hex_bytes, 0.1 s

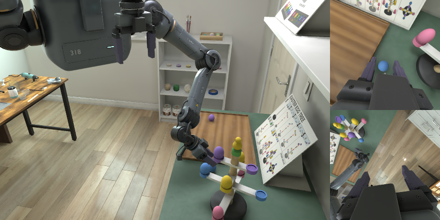R -90 215 734, 0 100 0, -85 0 -52, 94. L 206 747 890, 70 71 4, 5 0 -100, 50. Base. Camera 816, -1 48 88, 100 1 0

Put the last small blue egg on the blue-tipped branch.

8008008008008008000007B5802860800800800783800800800
